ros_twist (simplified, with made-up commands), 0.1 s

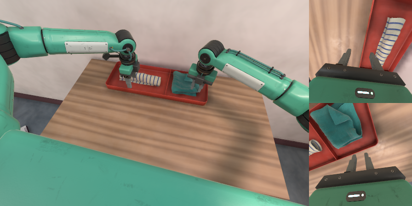R 625 -66 124, 4 3 -100, -21 -98 -4, 25. L 589 249 132, 0 0 -100, 100 1 0, 60. Base. Head 14 55. Camera 126 18 673, 55 14 -83, 24 -97 0

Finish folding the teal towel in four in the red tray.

right_twist: {linear: {x: 0.124, y: 0.102, z: -0.054}, angular: {x: 0.21, y: -0.09, z: -1.06}}
right_gripper: {position: 0.023}
left_twist: {linear: {x: 0.000, y: 0.000, z: 0.000}, angular: {x: 0.00, y: 0.00, z: 0.00}}
left_gripper: {position: 0.060}
cmd_vel: {linear: {x: 0.000, y: 0.000}, angular: {z: 0.00}}
head: {pan: 0.00, tilt: 0.00}
